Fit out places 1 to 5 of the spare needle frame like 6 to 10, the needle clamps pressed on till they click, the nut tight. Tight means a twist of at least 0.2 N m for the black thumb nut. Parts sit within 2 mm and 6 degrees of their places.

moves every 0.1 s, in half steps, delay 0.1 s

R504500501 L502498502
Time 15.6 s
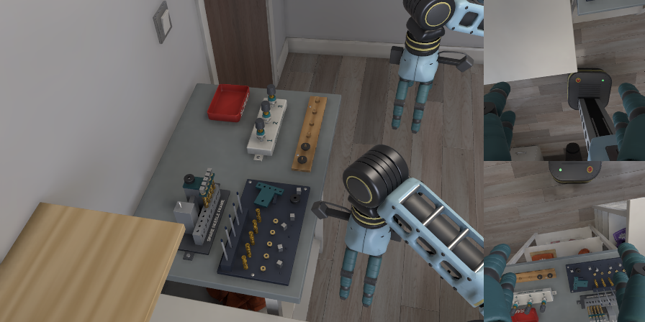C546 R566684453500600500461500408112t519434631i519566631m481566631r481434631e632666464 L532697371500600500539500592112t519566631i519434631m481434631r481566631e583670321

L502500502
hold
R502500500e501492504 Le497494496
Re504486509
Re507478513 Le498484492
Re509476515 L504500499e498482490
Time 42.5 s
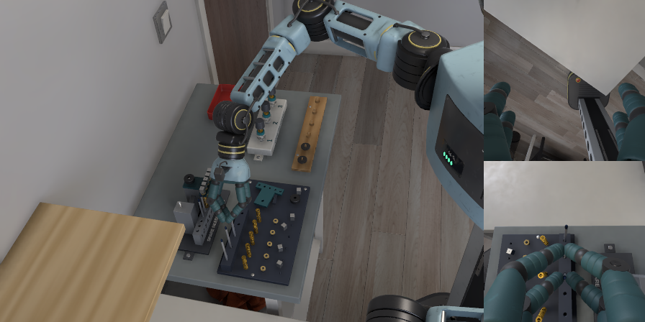C546 R467736431486582444403500524000t519494631i519506631m481509631r481492631e524667515 L528697314500600500464500593112t519566631i519434631m481434631r481566631e601625299

R484448509i500497499
R459458520
R431478534
R412496542
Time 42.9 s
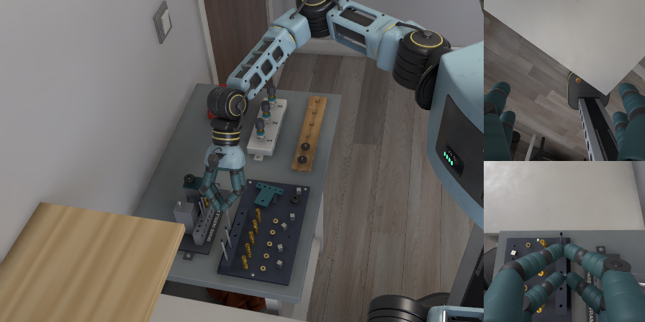C546 R464727433486582444403500524000t519493630i519506630m481509631r481492631e525666515 L528697314500600500464500593112t519566631i519434631m481434631r481566631e601625299

R416506539
R432508530
R461504518
Re489494488 Le496500503
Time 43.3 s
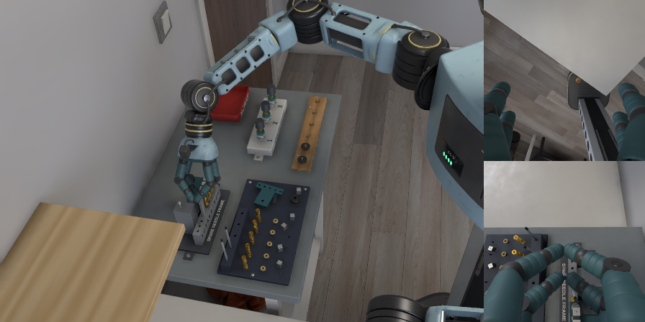C546 R449728439487582444403501524000t519493630i519506630m481509631r481492631e520666510 L528697314500600500464500593112t519566631i519434631m481434631r481566631e601625299

R498500502 Le498508500
hold
hold
hold
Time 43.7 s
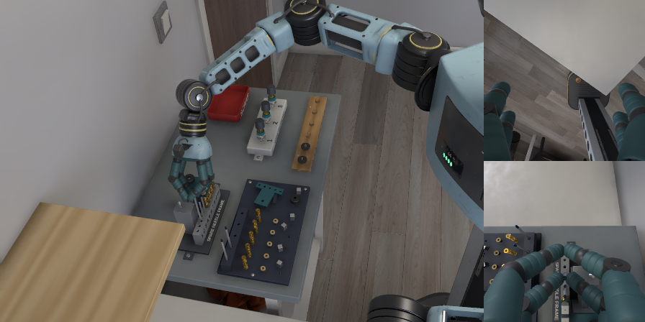C546 R446728440486582444403500524000t519493630i519506630m481509631r481492631e519666509 L528697314500600500464500593112t519566631i519434631m481434631r481566631e602626299

hold
hold
hold
hold
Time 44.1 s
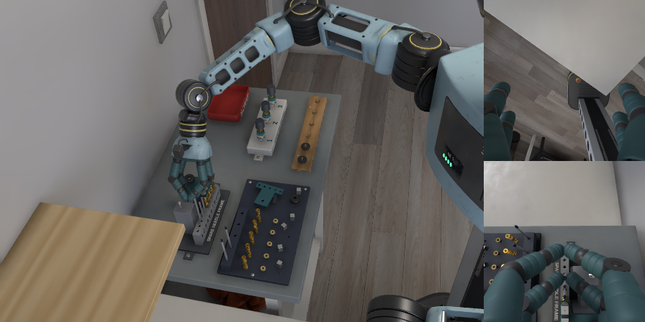C546 R446728440486582444403500524000t519493630i519506630m481509631r481492631e519666509 L528697314500600500464500593112t519566631i519434631m481434631r481566631e602626299

hold
R504504501
R505512503
R505522503
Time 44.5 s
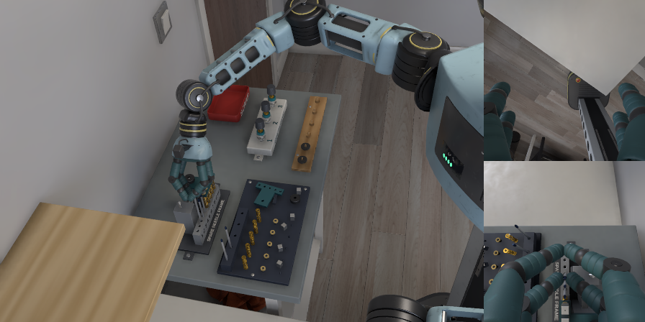C546 R446729441486582444403500524000t519493630i519506630m481509631r481492631e519666509 L528697314500600500464500593112t519566631i519434631m481434631r481566631e602626299

R502530502
R502536500
R502540498
R502536498
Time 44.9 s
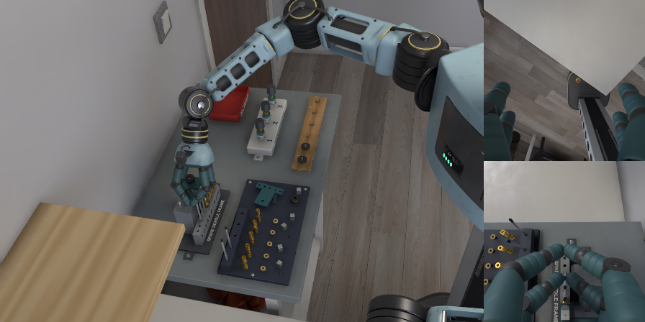C546 R447734441486582444403500524000t519493630i519506630m481509631r481492631e518668508 L528697314500600500464500593112t519566631i519434631m481434631r481566631e602626299

R502528500
R502516502
hold
R504500499
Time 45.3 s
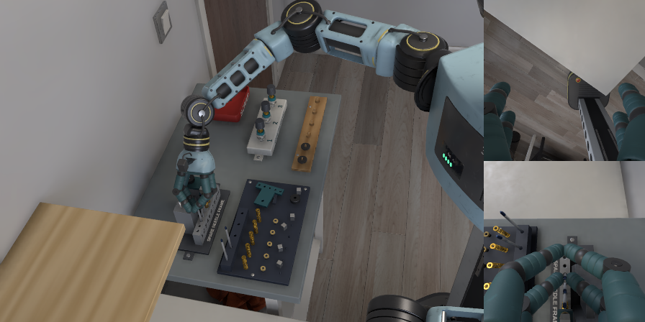C546 R446739441486582444403500524000t519493630i519506630m481509631r481492631e517669507 L528697314500600500464500593112t519566631i519434631m481434631r481566631e602626299

hold
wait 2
R502496500t500499500i500500499m500499499r500501499
Rt500494501i500506500m500504500r500495500
R502492500t500491501i500510501m500507500r500492500
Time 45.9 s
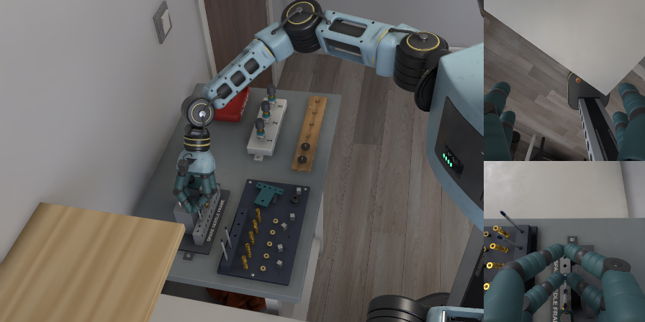C546 R447739441486582444403500524000t519493630i519507630m481509631r481492631e517669507 L528697314500600500464500593112t519566631i519434631m481434631r481566631e602626299

R502474500t500492501m500507501r500492501
R505454497r500495500
R523448481t500498500e506478511
R543456461m500501500r500499500e512480510
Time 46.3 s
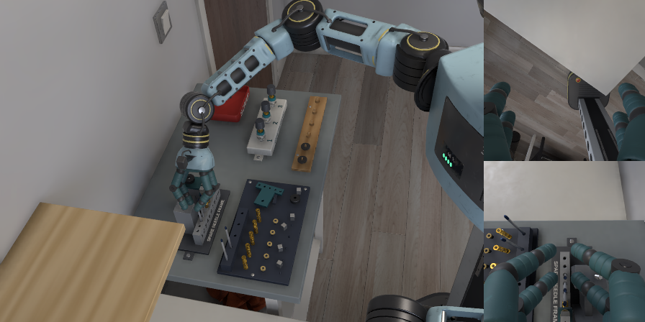C546 R447736440486582444403500524016t519484631i519516631m481516631r481484631e518668508 L528697314500600500464500593112t519566631i519434631m481434631r481566631e602626299

R567476436e510484508
R581498423e505492505
R577518426e497498496
R564534441e490504490
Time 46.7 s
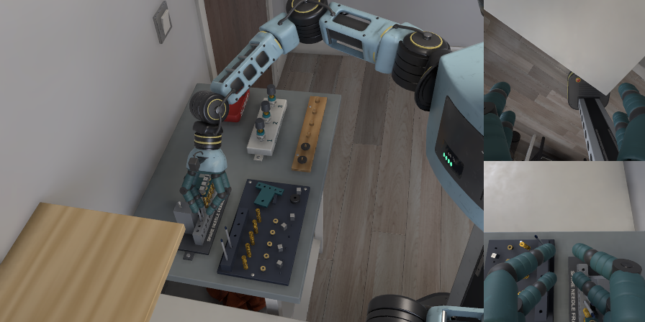C546 R456731431486582445403499524017t519483631i519516631m481517631r481483631e520665510 L528697314500600500464500593112t519566631i519434631m481434631r481566631e602626299

R540542464e489506488
R519542484
R507530496
hold
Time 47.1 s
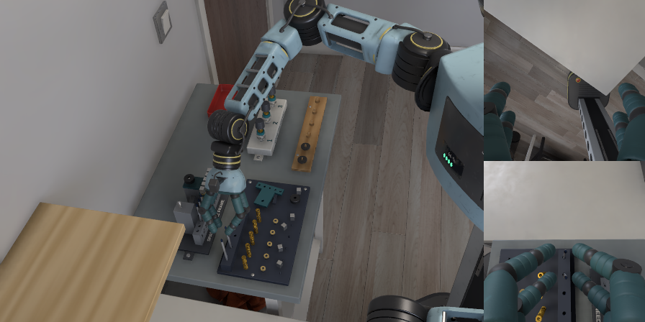C546 R465737423486582445403500524017t519483631i519516631m481517631r481483631e519666509 L528697314500600500464500593112t519566631i519434631m481434631r481566631e602626299

R502502502
hold
hold
Rt500505500i500494500m500495500r500505500
hold
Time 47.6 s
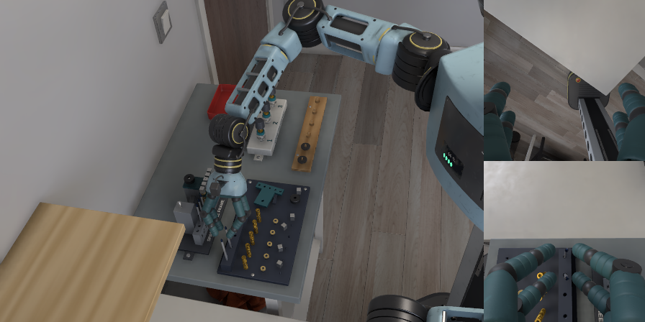C546 R465739423486582444403500524017t519483631i519516631m481517631r481483631e518667508 L528697314500600500464500593112t519566631i519434631m481434631r481566631e602626299

Rt500505500i500494500m500495500r500505500
Rt500505500i500494500m500495500r500505500
Rt500505500i500494500m500495500r500505500
Rt500505500i500494500m500495500r500505500
